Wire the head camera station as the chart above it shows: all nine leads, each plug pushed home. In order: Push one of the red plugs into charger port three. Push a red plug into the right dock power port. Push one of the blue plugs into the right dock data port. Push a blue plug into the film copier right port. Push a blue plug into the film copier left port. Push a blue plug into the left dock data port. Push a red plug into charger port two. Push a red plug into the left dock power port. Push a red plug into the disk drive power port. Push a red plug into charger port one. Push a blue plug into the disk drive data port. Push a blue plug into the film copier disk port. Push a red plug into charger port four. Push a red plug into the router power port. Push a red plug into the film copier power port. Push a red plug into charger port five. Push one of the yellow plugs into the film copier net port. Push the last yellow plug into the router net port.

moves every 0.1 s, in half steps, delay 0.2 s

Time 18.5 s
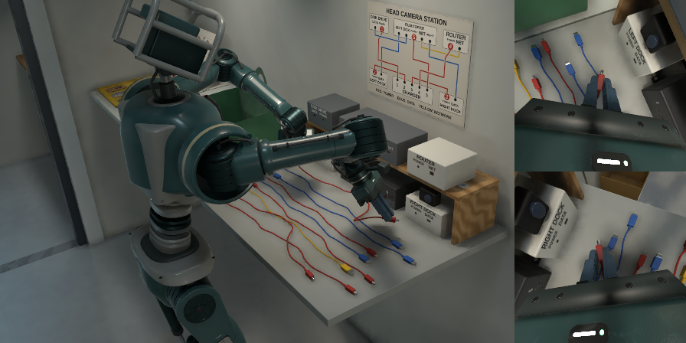C527 R572711580554582479462501407011e546627528 L517705670507582557599501486011e462628683

R520518523500452500500e501518470 L561502404497548499500
R526522522500452500500 L566512413497548499500
R526524522500452500500e500516470 L573524425500548500500
R523524521500452500500e499528466 L582538445500548500500
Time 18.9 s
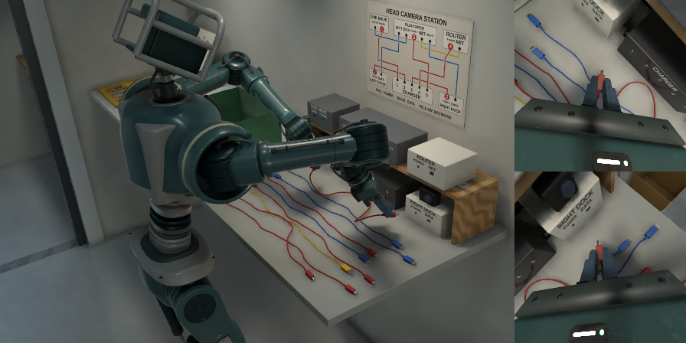C527 R573711584557582496493500400011e547628521 L528706651525582552589501455011e472628673

R522524520501454502500e499518473 L586548466499546498500
R519518514503462501500e498508485 L573546487499538498500
R514512513502472499500e498514480 L555538499499530498500
R508510507500482500500e498516485 L534526504499520498500
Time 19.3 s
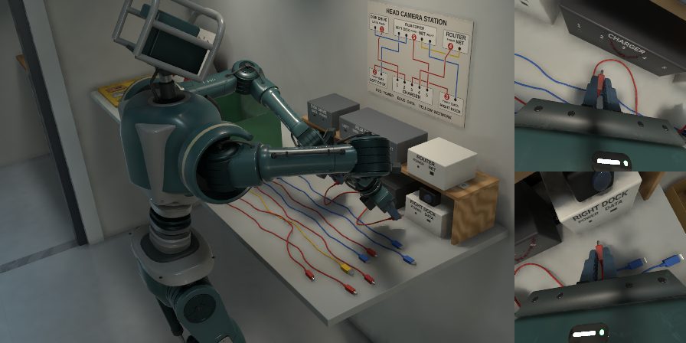C527 R579717590554582520534500406011e546632515 L547714635543582537564501423011e479634664

R505506504500490500500e500512491 L518516504500510500500
R502502503500494500500e500508496 L510508501500504500500
L505504502500502500500
hold
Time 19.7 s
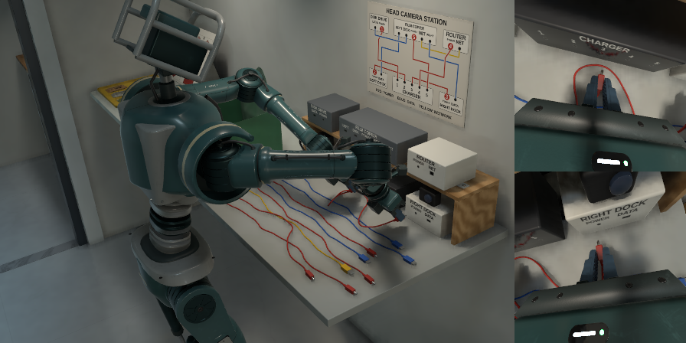C527 R582719592550582528549501413011e546635512 L556720634549582529550501414011e480638662

R500500500
hold
hold
R517498497 L506496515499500498500
R531496499 L513494527
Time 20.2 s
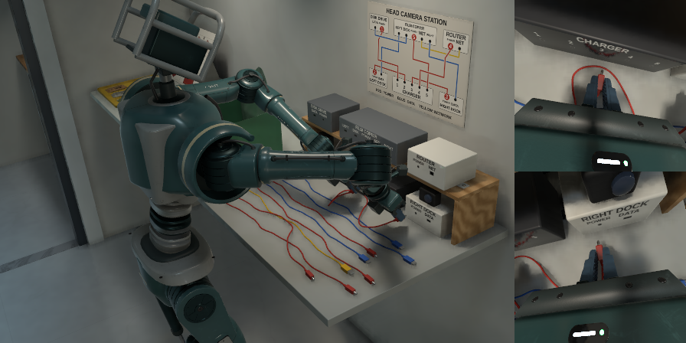C527 R582719592550582529549500413011e546635512 L557721634549582529550501413011e480639662

R530498504502498499500 L518496524
R521500509 L518498515
R515500510 L516500507
R514498508 L513500507
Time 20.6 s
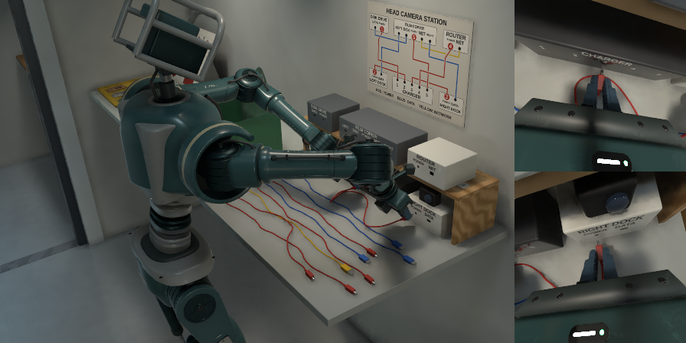C527 R587719592550581530550501413011e546635513 L560720639549582528550500413011e479639663

R513500507 L513500507
R513500507 L515498510
R517500509 L516498512
R520500512 L519498514
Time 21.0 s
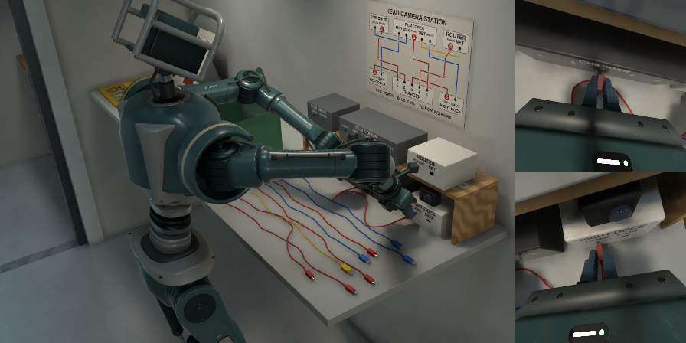C527 R589719594550582530550501414011e546635515 L562720640549583528549500413011e480640662

R523500512 L522498515
R527500515 L526498518
L522498515
hold
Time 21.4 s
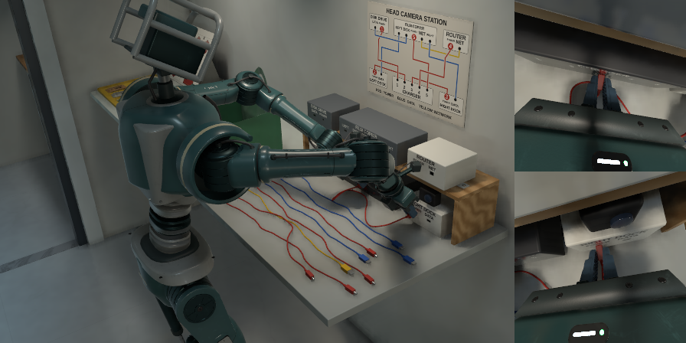C527 R591719594549582529550501413011e546635517 L564720641548583527550500413011e480640661

hold
R513500507 L512498509
R505498502 L505498504
R502498499 L499498503
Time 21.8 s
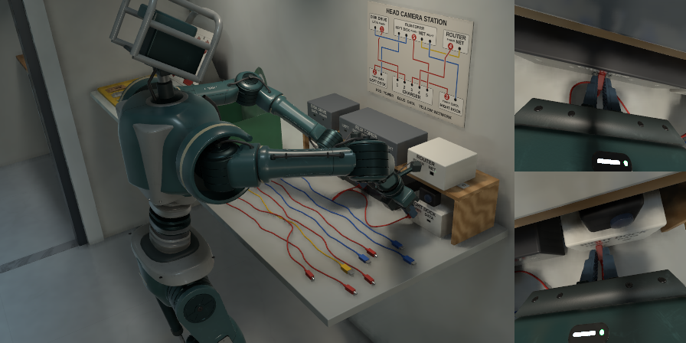C527 R591719594549582529550501413011e547635517 L564720641548583528550500413011e481641661

R499498498 L498498501
hold
hold
R499498498500502500513 L498498501502500499513
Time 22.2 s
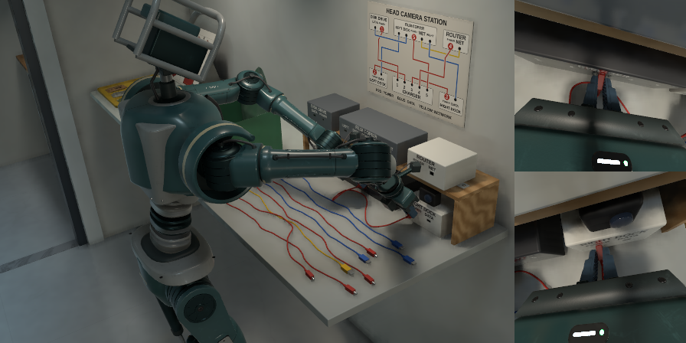C527 R591719594550582530550501414011e547635516 L564720641549582528549500413011e480640662

hold
hold
hold
L497498499
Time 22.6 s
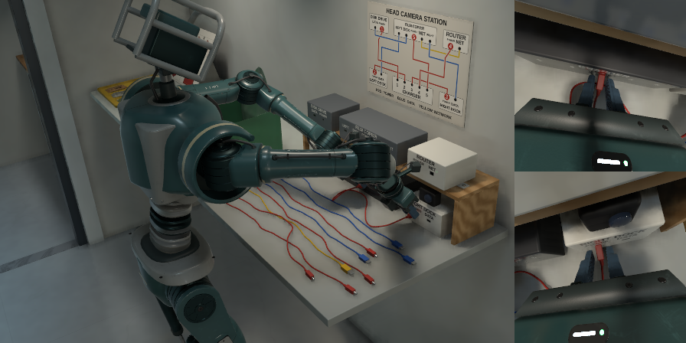C527 R591719594550582529550501413023e546635516 L563720641550582528549500413021e480640662

R494494497 L483482491
R484486493 L464462481500498500500
R479476487500512500500 L440444474500488500500
R477474483500524500500 L423434472498476501500e486442517
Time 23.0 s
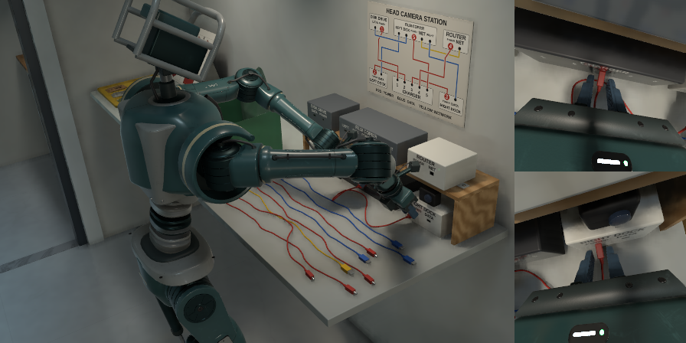C527 R590718594550582529550501413024e546635515 L561717639550582529550500413024e480638663

R473476481500530500500 L416432471498468501500e489440509
R472476479500536500500 L410434474501464502500
R470478478500540500500 L407436481501460502500
R470480478498540501500 L407438492500460500500
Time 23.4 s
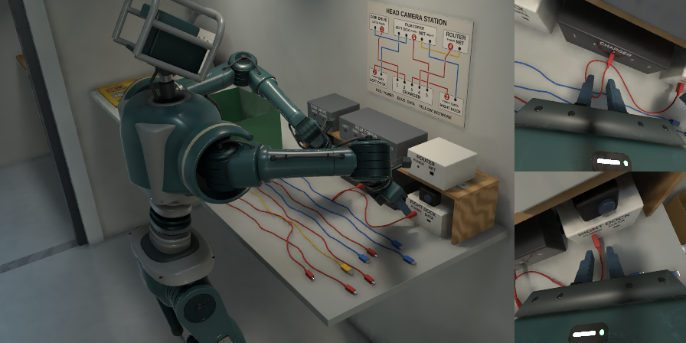C527 R585713590554582522536501407024e546633512 L546704634545582535562499422024e477627667

R470482478498538501500e502488515 L408448524501460502500
R467484477500538500500 L416462558499460503500
R468486475500538500500 L433480585498460501500
R469484474498538501500 L449496602501460502500
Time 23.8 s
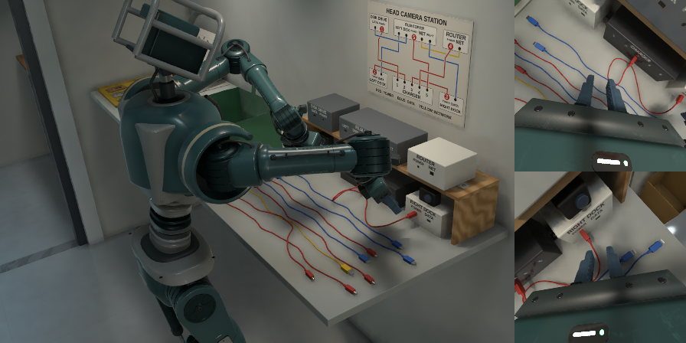C527 R577708584557582503503501400024e546631515 L523690636531582548584500446024e473617669

R473486472498538501500 L457504608501460502500
R477486467500540500500 L458504610501460502500
R490492462500540500500 L458504610501460502500
R506500462498538501500 L461506606500462500500
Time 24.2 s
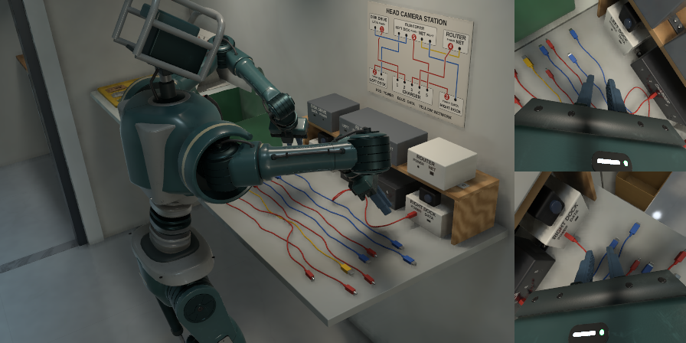C527 R570704578555582486473501404024e546630517 L512689659515582555597500474024e461616682

R516516471498538501500 L461510606500462500500
R517530481500538500500 L462518605500462500500e455508525
R515536490500538500500 L469540597501462502500e471520518
R513538495500540500500 L478562583503462501500e491536512
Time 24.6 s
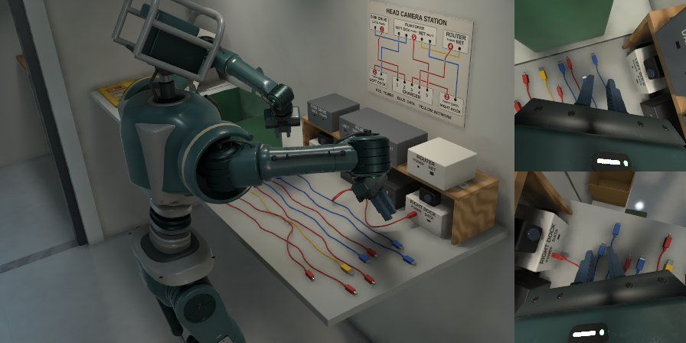C527 R572706571548582470445501416024e547632517 L503691683498582557600500504024e448618691

R513540499500538500500 L488588561502462499500
R511540503500536500500 L497600540500462500500
R508534502500530500500 L503588521500470500500
R505526502500524500500 L504568511502478499500
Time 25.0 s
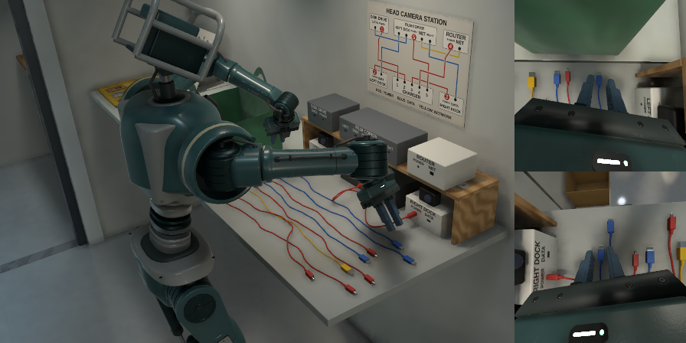C527 R574714570538582458425501434024e547638524 L499703698483582554595500530024e446626694

R503514501500516500500 L504544507502486499500
R501508502500508500500 L502526503500492500500
L501512502500496500500
R500502500500502500500
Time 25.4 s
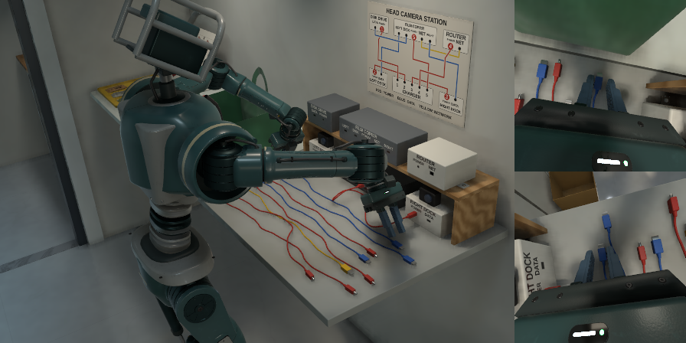C527 R576720570529583451413500450024e546643530 L500720702472582550588500548024e452636691

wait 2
L500500500
hold
R500504500 L500504500
R500518500 L501518497
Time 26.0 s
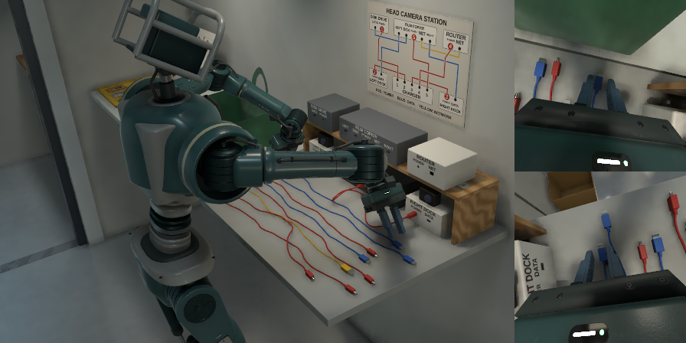C527 R576720571528583451413500451024e546644530 L500721702472582550587500549024e453637690

R498532501499500498500 L501532497
R498532501 L501532497
R500522500 L500522500
R500510500 L500510500
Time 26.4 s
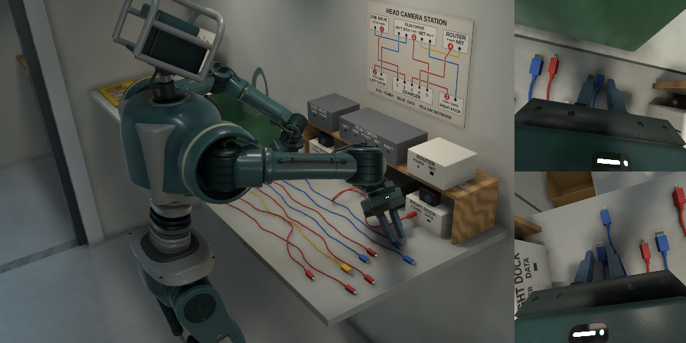C527 R576724571528582451413501451024e546646532 L500724702472582550587500549024e454639690

hold
hold
R500500500500500500476 L500500500500500500476
hold
hold
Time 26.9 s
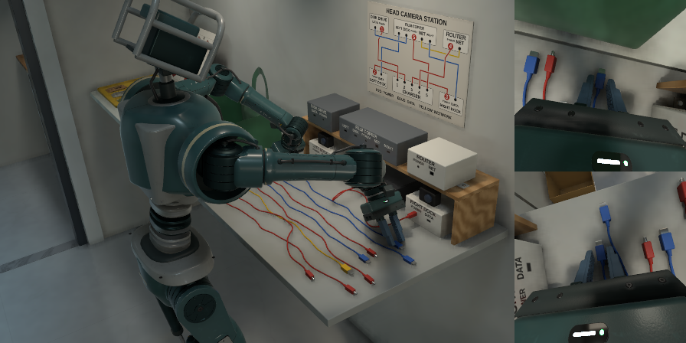C527 R576727571529582451413501451024e546647532 L500727702472582550587500549024e455641689

hold
hold
hold
R496494500 L495474491
R491486500500498500500 L492442482500502500500
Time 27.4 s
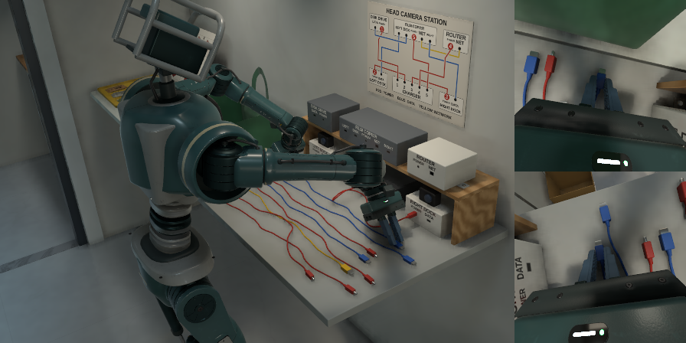C527 R576727571529582451413501451015e546647532 L500727702472582550587500549015e455641689

R487478501500488500500 L488414475500510500500
R484474500500478500500 L485398469498522501500
R482472501500468500500 L492392456498532501500e467430511
R483472503500464500500 L503400443500536500500
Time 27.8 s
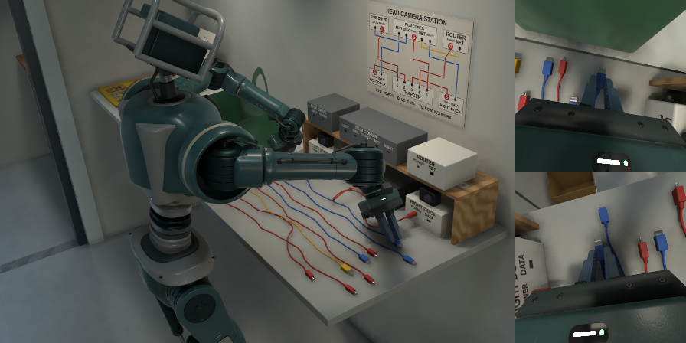C527 R574724571531582452415501448015e546645531 L499716698474582551589500545015e451634692

R488472502500462500500 L522416428501538502500
R488472502498462501500 L539434414501538502500
R490470503498460501500 L551454403500538500500
R493470504501460502500 L558468399498538501500
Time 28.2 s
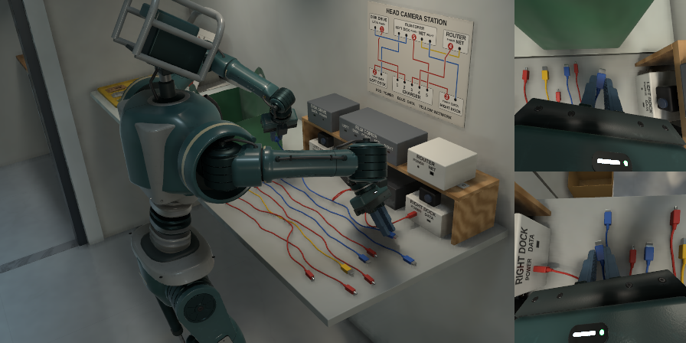C527 R570718571543582462432501427015e547640525 L499694686489582556598500520015e447621692

R505474504501462502500 L559476401498538501500
R519480505500462500500 L561476400500538500500e559480446
R526492506500462500500e496480472 L561476400500538500500
R532502508500462500500 L562476397499538498500
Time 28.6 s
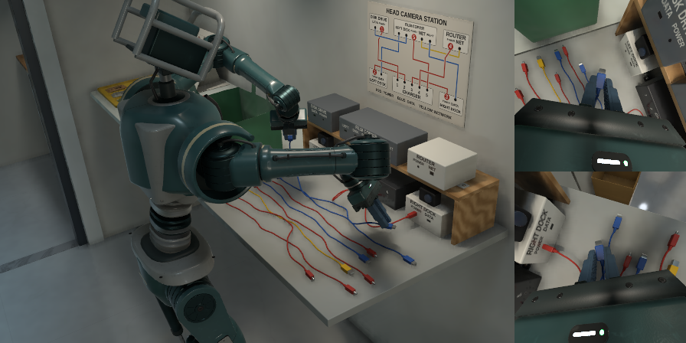C527 R569711572552582476457501410015e547634517 L511686664505582557600501490015e459616684

R533506509500462500500 L561478400499538498500
R531510510500462500500 L563476399500540500500
R529512511500462500500 L563476399500540500500
R527514515500460500500 L564478401499538498500
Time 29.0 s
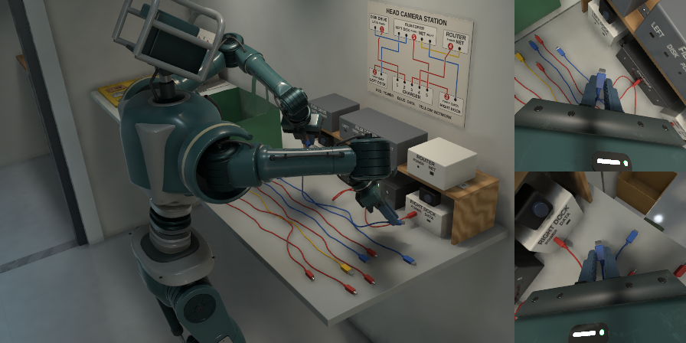C527 R576711574557582492486500401015e546631511 L525681641521582553593501462015e471613670

R527516515502460499500 L576486410499538498500
R524518514503462501500 L589496425499540498500
R522518515501462502500 L602510453499540498500
R522518515500462500500e497518481 L609522478499538498500
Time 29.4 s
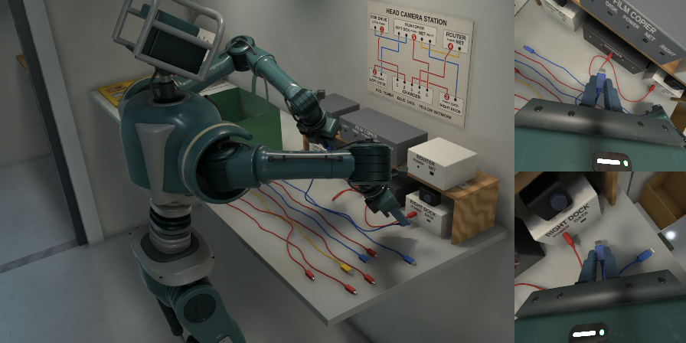C527 R581713577557582507513500401015e545632506 L537676622534582546579501439015e480612656

R518516513500470500500 L592526497499530498500
R514512508500476500500 L571522504499524498500
R508506507500484500500 L545516507500516500500
R505502504500492500500 L526510506500510500500
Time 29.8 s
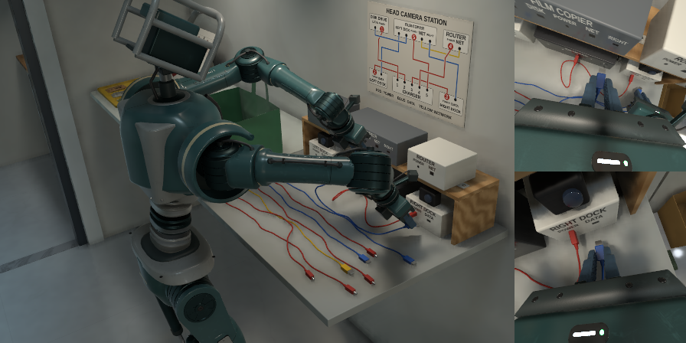C527 R587718580552582525542501409015e544635503 L561680612546582533557500418015e485619647

R502502503500496500500 L514506504
L505502504
hold
L501500502
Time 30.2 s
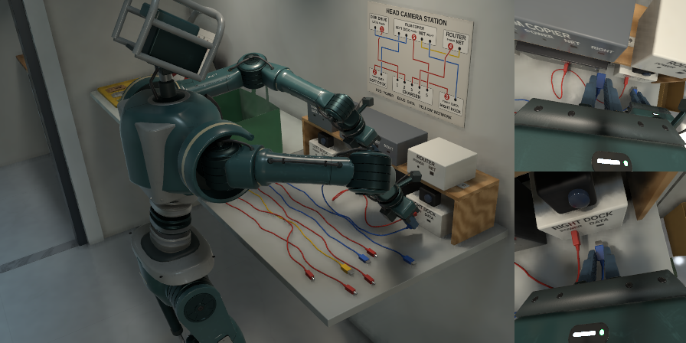C527 R588719581550582529550500413015e544635503 L568682612549582528550500413015e486622646

hold
hold
R517498497 L508500514
R531498499501498497500 L515500526502502499500
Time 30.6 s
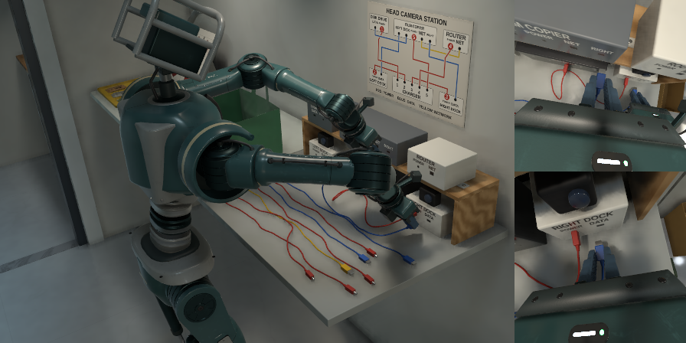C527 R588719581550582529550501413015e544635503 L569682613549582528550500413015e486622646

R529498502 L518500524
R520500507500500500500 L517500514
R517500509 L516500507
R514500508 L513500507
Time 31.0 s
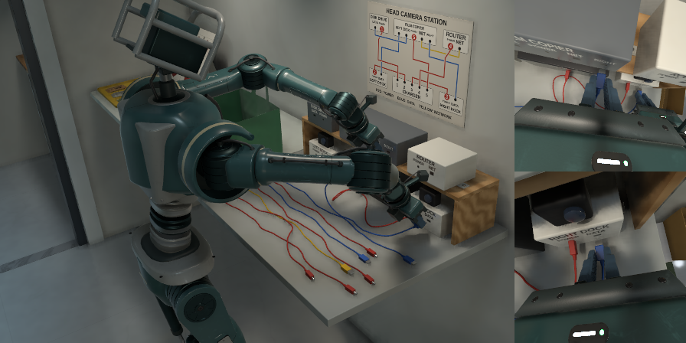C527 R593719581550581530551500414015e544635504 L571682617550582529549501413015e486623647

R513500507 L511500508
R513498507 L514500508
R516498507 L517500511
R520498512 L521500513
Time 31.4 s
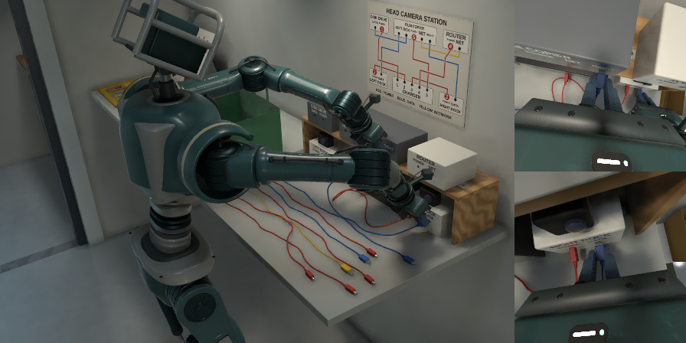C527 R596719583550581529550501413015e545635507 L574682618549582528549501413015e486624645

R523498512 L524500514
R526500513 L528500517
R522498511
R519498510 L521500513
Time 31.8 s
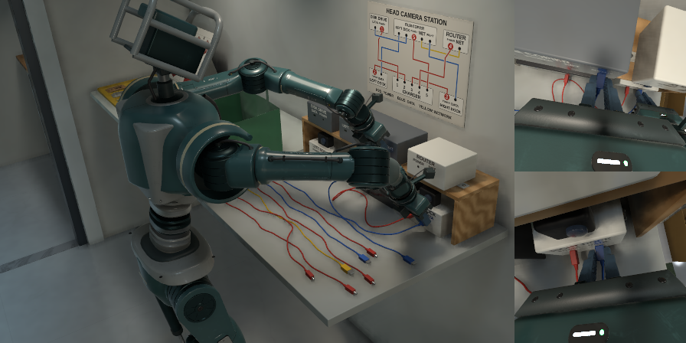C527 R597719584549582529550500413015e545635509 L575682619548583528549501413015e487625644

hold
hold
R512498505 L511500508
R505498502 L504500503
R500498500 L498500501
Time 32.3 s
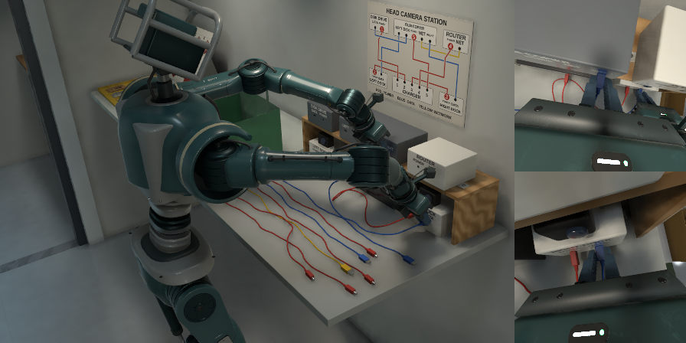C527 R597719584549582529550500413015e545635509 L575682619548583528549501413015e487626643

R499498498 L497500499
hold
R499498498
hold
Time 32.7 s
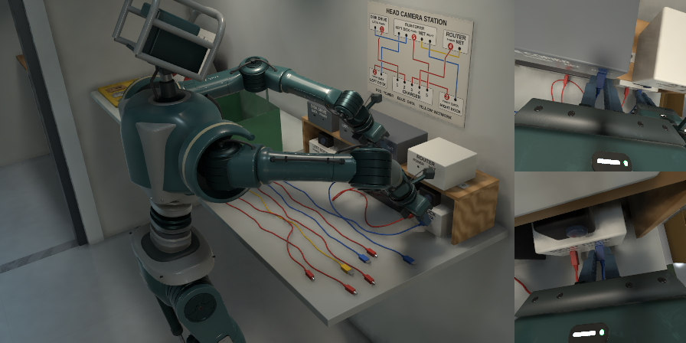C527 R597719584550581530550500414015e545635508 L575682619550582529549501413015e487625645

hold
R499498498500500500510 L497498499500500500510
L497498499500500500509
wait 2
R495496498 L488492495
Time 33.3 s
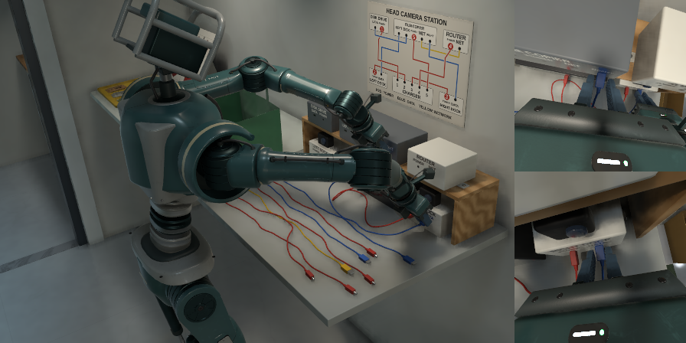C527 R597718583550581530550501414023e545635507 L575682618550582529549500413024e487624645

R487486493 L469474485
R479476487500508500500 L438466475500492500500
R469470481500518500500 L405472466498480501500
R463468475500530500500 L386484467498468501500
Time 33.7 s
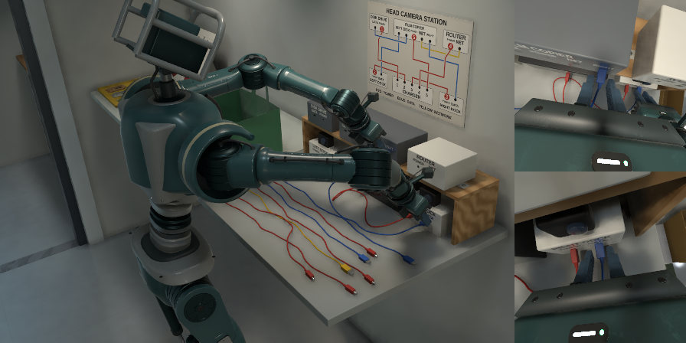C527 R596717583550581530550500414025e545634506 L572679617550582529549501413024e486622647

R462468473500538500500 L377496477500460500500
R461472471500540500500 L378508499501456502500
R461474471500542500500e500486504 L384516530501454502500
R460476469500542500500 L395520563500454500500
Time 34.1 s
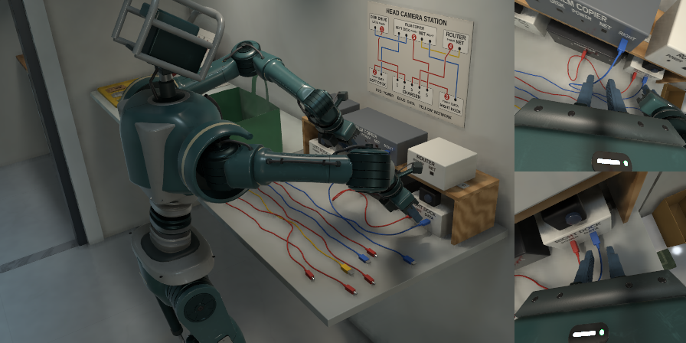C527 R588710577555581519531501405025e543632501 L548675611543582538567500425024e482613650

R460478469498540501500 L414522589498454501500
R463478466498542501500 L427524604499454503500
R467480461500542500500 L433526610499454503500
R476482456500542500500 L435526609501454502500
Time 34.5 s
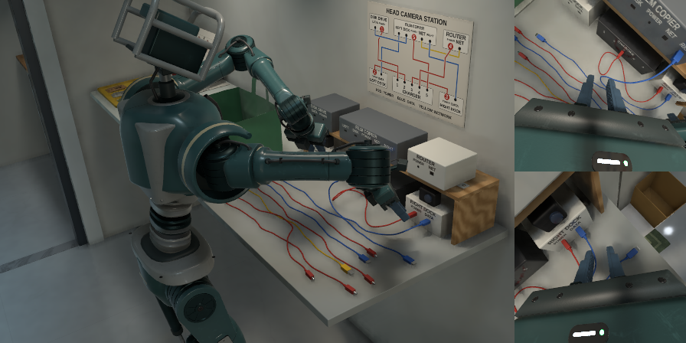C527 R579704571558581501500501400025e543630501 L526679623529582550588499452024e477612660

R488488449499542503500 L436524607501454502500
R500500447499542503500 L435524609501454502500
R513518454500542500500 L436526607500456500500
R517534465500542500500 L442540601500456500500
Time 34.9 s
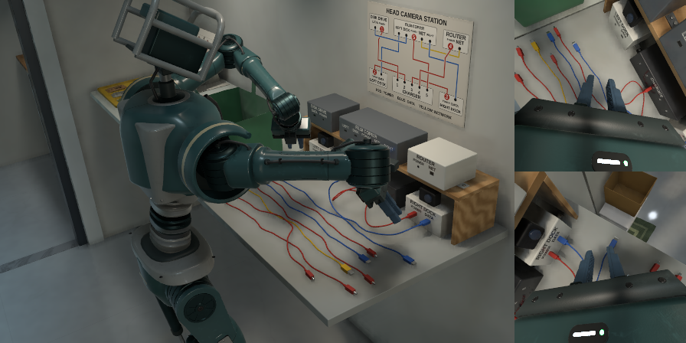C527 R574701561555582483468501405025e543629500 L511685648509582557599500485024e467615676

R516544480498540501500 L451560593501456502500e459530537
R515550490498540501500 L468582577501456502500
R512554498500542500500e514524550 L483604555500456500500
R512548500500538500500 L495604537500460500500
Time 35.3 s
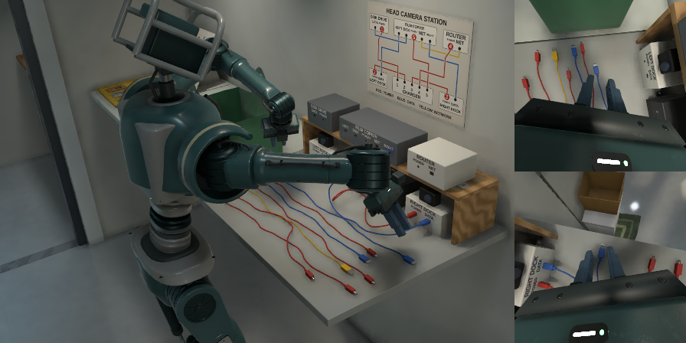C527 R576706553547582468442501418025e544633502 L500692668492582557599500515024e455620688

R508538502500528500500 L503584521500470500500
R505526502502520499500 L501558511502480499500
R503516501502512499500 L501536506502488499500
R500508500500506500500 L502520503499492498500
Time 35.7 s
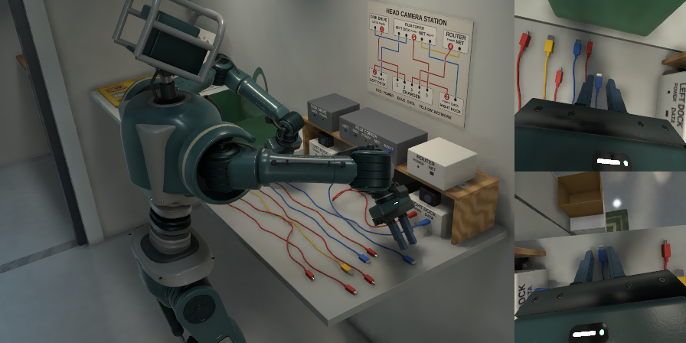C527 R579717552535582455421501439025e546638512 L497713679474582551589501545024e457633688

R500504500 L503510501
hold
R500500500500500500500 L500500500
R500500500
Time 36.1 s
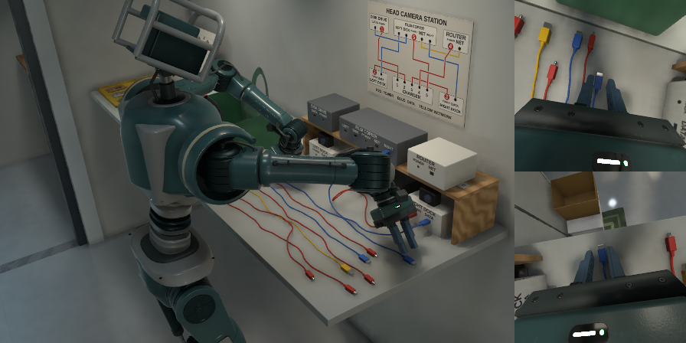C527 R580720553531582453416501446025e546640514 L497721681469582548585500553024e458637687

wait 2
R498518501500502500500 L499518498501500502500
R498536501500504500500 L496534497
R500534500 L497532499
R500522500 L500520500
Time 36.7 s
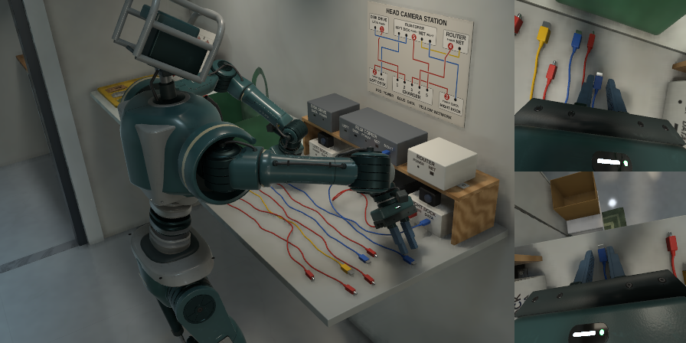C527 R579722553531582452416501446025e546641515 L497722681469582549585500553024e459638687

L500510500
hold
R500500500
R500500500500500500475 L500500500500500500476
